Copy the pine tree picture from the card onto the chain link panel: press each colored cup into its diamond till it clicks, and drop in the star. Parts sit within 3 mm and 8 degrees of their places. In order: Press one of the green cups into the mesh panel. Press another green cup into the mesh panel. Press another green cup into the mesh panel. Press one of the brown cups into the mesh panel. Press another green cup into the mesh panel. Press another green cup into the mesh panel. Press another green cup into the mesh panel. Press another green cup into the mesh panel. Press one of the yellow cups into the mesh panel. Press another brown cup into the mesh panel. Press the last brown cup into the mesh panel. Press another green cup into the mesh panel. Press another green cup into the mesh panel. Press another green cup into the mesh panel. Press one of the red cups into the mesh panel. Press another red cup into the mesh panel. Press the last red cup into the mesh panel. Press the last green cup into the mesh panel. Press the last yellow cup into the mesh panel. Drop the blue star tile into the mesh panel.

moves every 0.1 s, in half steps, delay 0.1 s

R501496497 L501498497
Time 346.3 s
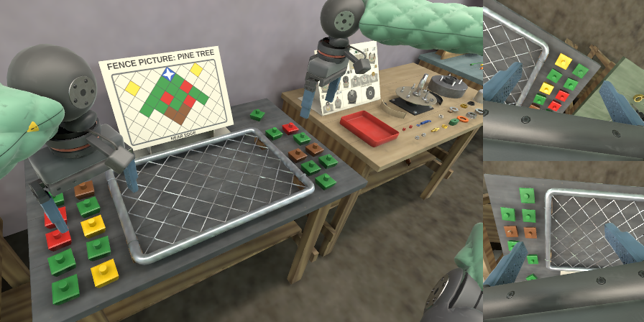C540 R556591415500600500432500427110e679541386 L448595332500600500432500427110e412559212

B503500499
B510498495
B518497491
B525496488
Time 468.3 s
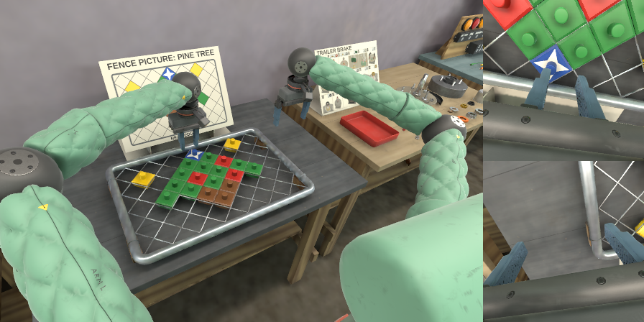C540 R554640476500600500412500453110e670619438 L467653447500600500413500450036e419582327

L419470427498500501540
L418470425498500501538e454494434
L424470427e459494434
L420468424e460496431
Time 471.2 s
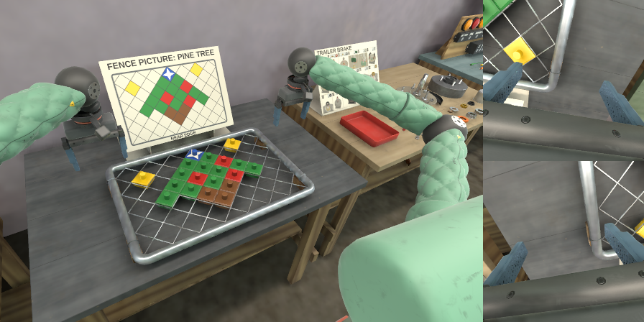C540 R554640476500600500412500453110e670619437 L416633401500600500413500451110e391576276

done
